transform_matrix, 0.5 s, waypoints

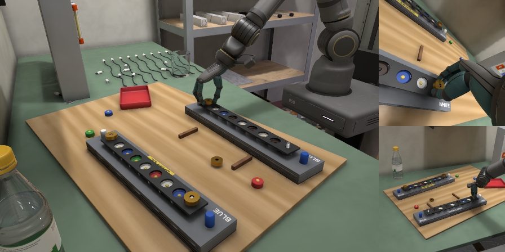R 517 -42 69, -1 -1 -100, 96 -28 0, 21, tips 13 22 104, 17 55 105, 3 56 105. Base. Camera 911 654 411, -38 -80 -47, -90 44 -3
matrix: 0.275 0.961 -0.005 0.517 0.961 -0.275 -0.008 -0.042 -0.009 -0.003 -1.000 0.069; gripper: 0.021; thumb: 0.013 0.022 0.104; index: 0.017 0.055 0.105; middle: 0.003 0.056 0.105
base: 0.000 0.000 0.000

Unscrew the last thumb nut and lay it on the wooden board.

matrix: -0.342 0.940 -0.003 0.516 0.940 0.342 -0.006 -0.043 -0.004 -0.004 -1.000 0.068; gripper: 0.006; thumb: 0.012 0.034 0.101; index: 0.017 0.046 0.103; middle: 0.004 0.053 0.104
